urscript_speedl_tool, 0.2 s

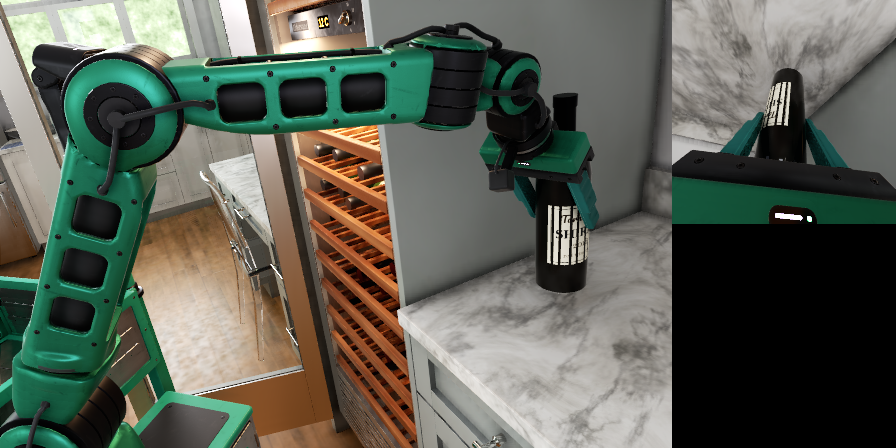R 295 317 680, 43 82 38, -65 0 76, 75. Camera 492, -6 38 92, 99 16 0

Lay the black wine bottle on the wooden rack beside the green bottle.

speedl(in_tool([0.010, -0.002, -0.033, 0.07, 0.00, -0.58]), a=5)
rq_move(126)
